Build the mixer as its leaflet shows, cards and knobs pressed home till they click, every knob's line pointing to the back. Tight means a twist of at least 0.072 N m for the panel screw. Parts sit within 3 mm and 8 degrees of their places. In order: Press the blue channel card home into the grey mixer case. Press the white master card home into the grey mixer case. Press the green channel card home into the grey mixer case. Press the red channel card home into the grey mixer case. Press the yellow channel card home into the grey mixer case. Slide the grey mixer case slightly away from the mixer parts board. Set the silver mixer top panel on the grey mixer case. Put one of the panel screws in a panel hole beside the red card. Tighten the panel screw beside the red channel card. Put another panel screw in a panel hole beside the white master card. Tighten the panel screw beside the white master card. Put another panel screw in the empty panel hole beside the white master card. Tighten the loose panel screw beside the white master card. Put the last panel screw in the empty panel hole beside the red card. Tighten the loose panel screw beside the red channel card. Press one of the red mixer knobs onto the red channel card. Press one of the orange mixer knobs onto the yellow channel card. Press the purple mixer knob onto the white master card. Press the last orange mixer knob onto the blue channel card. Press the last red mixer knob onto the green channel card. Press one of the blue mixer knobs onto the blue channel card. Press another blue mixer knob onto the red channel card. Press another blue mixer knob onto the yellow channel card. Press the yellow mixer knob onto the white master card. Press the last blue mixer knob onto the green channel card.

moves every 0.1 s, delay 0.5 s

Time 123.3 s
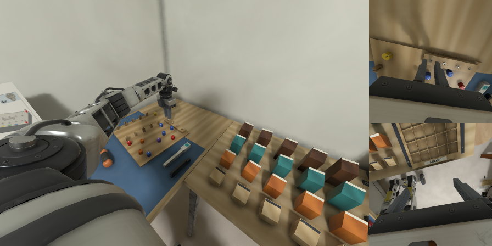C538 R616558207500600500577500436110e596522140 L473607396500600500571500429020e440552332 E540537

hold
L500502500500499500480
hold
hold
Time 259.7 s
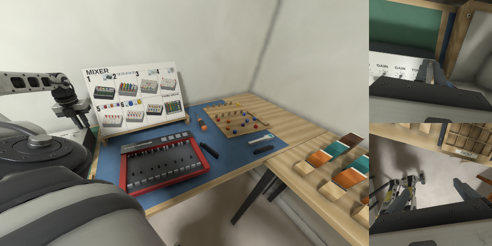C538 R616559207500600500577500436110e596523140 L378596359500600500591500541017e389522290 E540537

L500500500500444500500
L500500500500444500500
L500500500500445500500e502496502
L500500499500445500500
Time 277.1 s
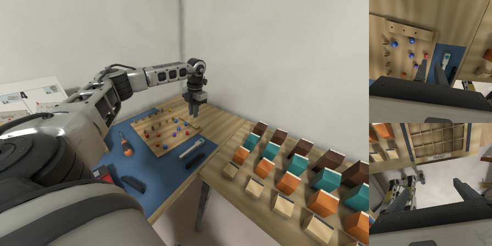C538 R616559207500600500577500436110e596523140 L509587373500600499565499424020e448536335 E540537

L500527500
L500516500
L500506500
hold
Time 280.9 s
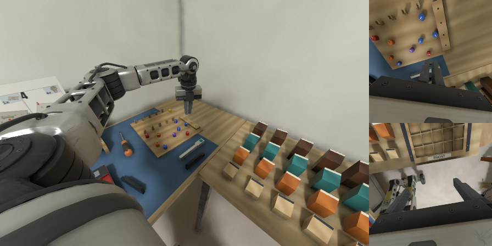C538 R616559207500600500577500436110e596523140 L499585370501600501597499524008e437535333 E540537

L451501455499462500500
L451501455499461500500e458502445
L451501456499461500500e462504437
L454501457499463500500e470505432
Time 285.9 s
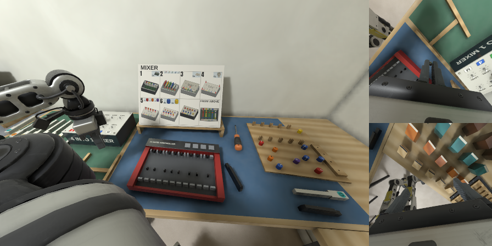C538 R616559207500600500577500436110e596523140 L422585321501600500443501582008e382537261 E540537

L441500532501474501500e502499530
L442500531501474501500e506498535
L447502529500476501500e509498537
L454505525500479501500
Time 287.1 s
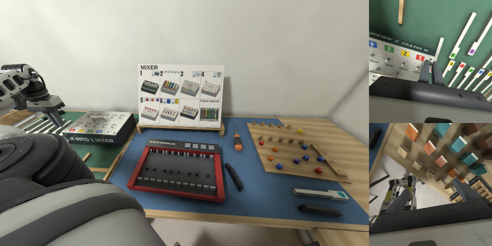C538 R616559207500600500577500436110e596523140 L358589353500600500400500499008e386536287 E540537

L500500501
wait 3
L500508501
L500514501
L500514501
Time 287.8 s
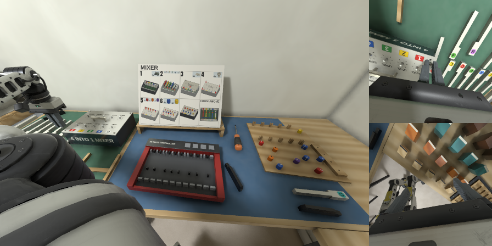C538 R616559207500600500577500436110e596523140 L358590353500600500400500498008e386536287 E540537

L500510500500504500500
L500506500500524500500
L500502500500547500500e500502501
L500501500500558500500
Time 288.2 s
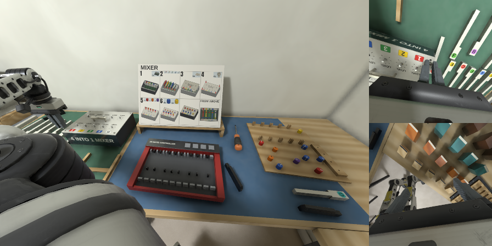C538 R616559207500600500577500436110e596523140 L358593354500600500400500498008e387537288 E540537

L500501500500560500500
L500501500500561500500e501502499
L500502500500561500500
L500502500500560500500
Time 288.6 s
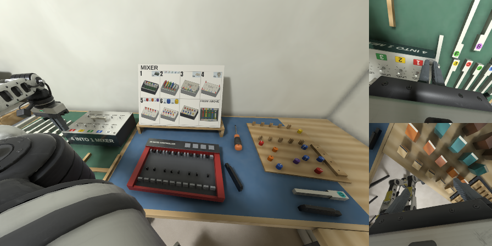C538 R616559207500600500577500436110e596523140 L358595354500600500405500532008e387537288 E540537

L500502500500560500500e500501500
L500502500500560500500
L500502500500560500500
L500501500500560500500e500502499
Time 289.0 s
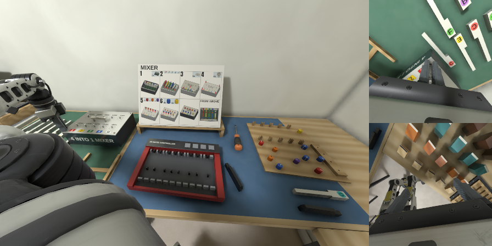C538 R616560207500600500577500436110e596523140 L358596354500600500465500594008e387538288 E540537

L500501501500560500500
L500501501500560500500
L500501501500561500500
L500501501500561500500e501502499
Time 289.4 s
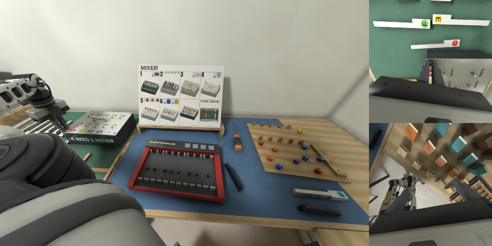C538 R616559207500600500577500436110e596523140 L358596354500600500550500587008e387537288 E540537

L500501501500560500500
L500501501500560500500
L501501501500560500500e500501500
L501501501500560500500
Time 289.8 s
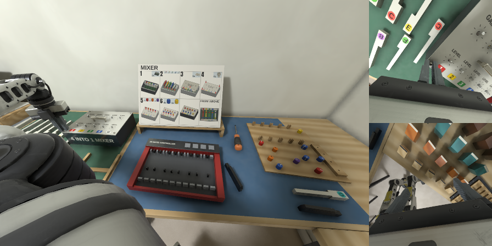C538 R616559207500600500577500436110e596523140 L358596354500600500596500528008e387538288 E540537

L501501501500560499500
L501501500500560499500e500501501
L501501500500561500500
L501501500500561500500
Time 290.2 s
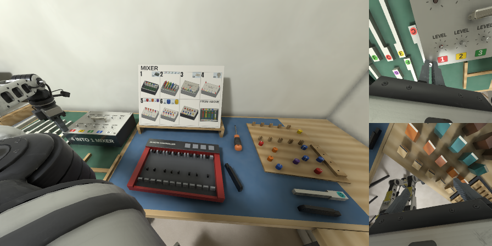C538 R616560207500600500577500436110e596523140 L358596354500600500582500443008e387538288 E540537

L501501500500560499500e500500502
L501501500500560499500
L501501500500556500500
L501501500500536500500e500502501
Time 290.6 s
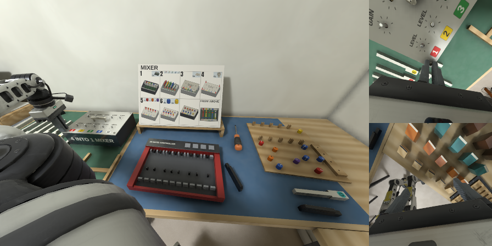C538 R616559207500600500577500436110e596523140 L358596354500600500497500400008e387538288 E540537

hold
hold
hold
L501501500499475500510
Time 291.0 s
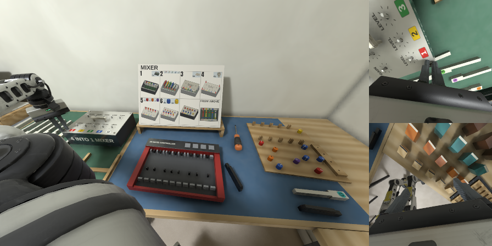C538 R616559207500600500577500436110e596523140 L358596354500600500429500430008e387537288 E540537

L501501500499450500509
L500501500500440500500e500501500
L499500500501439500500
L500499500500439500500
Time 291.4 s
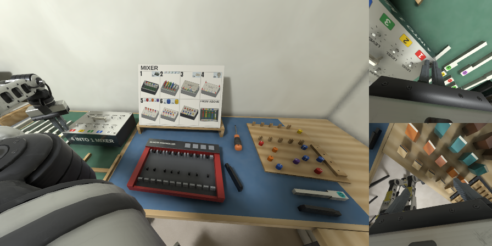C538 R616559207500600500577500436110e596523140 L358596354500600500415500447008e387538288 E540537

L500499500500439500500e500500501
L500500500500440500500
L500500499500440500500
L500500500500439500500e501501498
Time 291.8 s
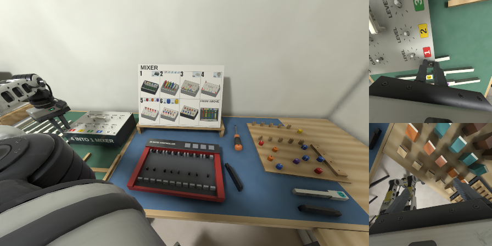C538 R616559207500600500577500436110e596523140 L358596354500600500479500402017e387538288 E540537

L500500500500439500500
L500501500500439500500
L500500500500439500500e500501500
L500500500500439500500
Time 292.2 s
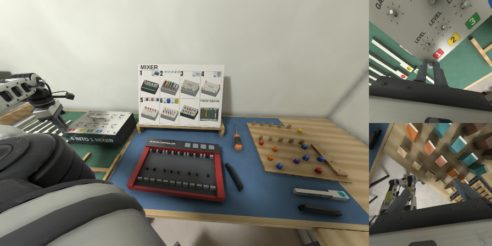C538 R616559207500600500577500436110e596523140 L358596354500600500553500415017e387537288 E540537

L500501500500439500500
L500502500500440501500e500502499
L500501500500440500500
L500500500500439500500
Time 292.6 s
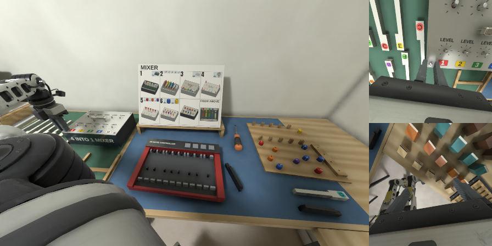C538 R616559207500600500577500436110e596523140 L358596354500600500599500489017e387537288 E540537

L500500500499439500500e501500502
L500500500500439500500
L500500500500439500500
L500500500500439500500e500500501
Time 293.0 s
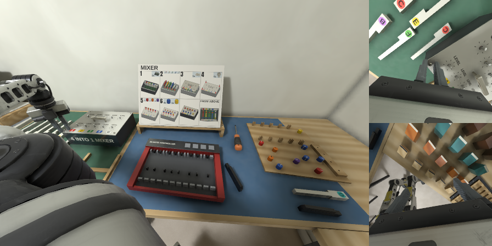C538 R616559207500600500577500436110e596523140 L358597354500600500563500577017e387538287 E540537

L500500500500439500500
L500500500500439500500
L500500500500440500500e500500501
L500500500500440500500
